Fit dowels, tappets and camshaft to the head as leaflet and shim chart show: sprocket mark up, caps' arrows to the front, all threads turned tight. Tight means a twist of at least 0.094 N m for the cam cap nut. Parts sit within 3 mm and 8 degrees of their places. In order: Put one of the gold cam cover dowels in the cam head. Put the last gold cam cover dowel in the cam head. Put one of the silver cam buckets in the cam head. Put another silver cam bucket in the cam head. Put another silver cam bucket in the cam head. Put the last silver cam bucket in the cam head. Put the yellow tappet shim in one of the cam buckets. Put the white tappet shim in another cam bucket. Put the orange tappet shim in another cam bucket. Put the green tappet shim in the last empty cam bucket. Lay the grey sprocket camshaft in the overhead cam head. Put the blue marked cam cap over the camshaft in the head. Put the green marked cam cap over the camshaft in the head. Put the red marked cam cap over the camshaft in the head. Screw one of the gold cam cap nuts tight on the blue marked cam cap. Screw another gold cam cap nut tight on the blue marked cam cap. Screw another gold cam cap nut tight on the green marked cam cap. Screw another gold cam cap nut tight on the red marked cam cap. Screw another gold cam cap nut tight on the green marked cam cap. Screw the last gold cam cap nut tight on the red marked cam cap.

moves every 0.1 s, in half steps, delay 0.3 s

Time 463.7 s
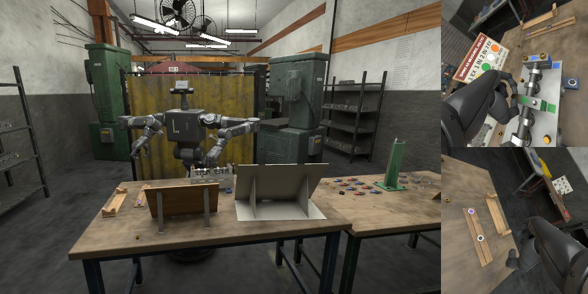C516 R384604547492599508431500427018t517524607i517570608m506543574r490540566l478539560e341559610 L489620544499600500568500574001t513466607i524445608m506455569r490458562l479460556e562566615

Lt495501499i503496500
Lt497501499i502496500
Lt502502499i498495500
Lt507502500i493496500
Lt510502500i492497500
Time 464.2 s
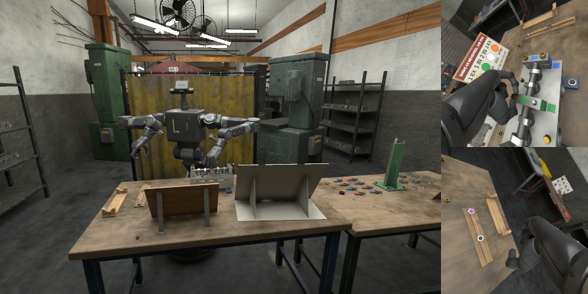C516 R384604547492599508431500427018t517524607i517570608m506543574r490540566l478539560e341559610 L489620544499600500568500574001t509465607i527444608m506455569r490458562l479460556e562566615

Lt499500500i501500500
Lt501501500i500499500m500501503r500501502l500500501
Lt502502500i497498500m500501505r500500502l500501503
hold
L500498503496488502500t503502500i497498500r500500502l501501502
